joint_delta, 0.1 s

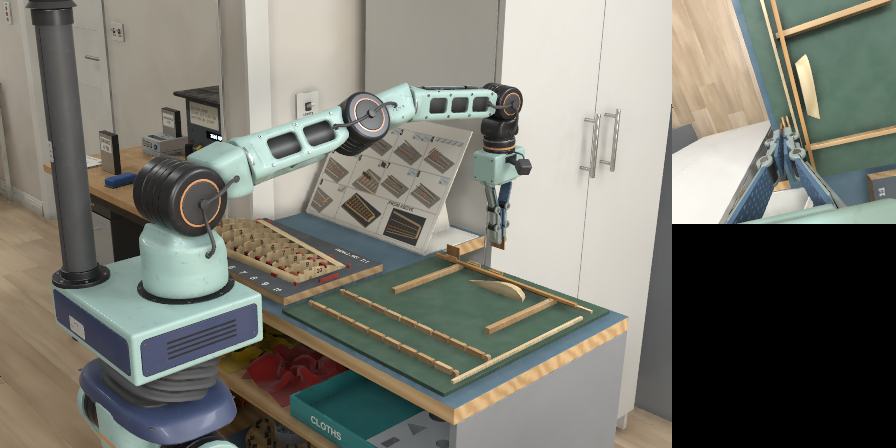R joints -3 77 -33 21 32 82 -98, 755 -31 100, 6 0 -100, -100 0 -6, 2. Torso joints 430. Base. Camera -592 -1081 701, 62 72 -33, 76 -65 -1

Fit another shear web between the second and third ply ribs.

R499497500504500500499498 B500500500
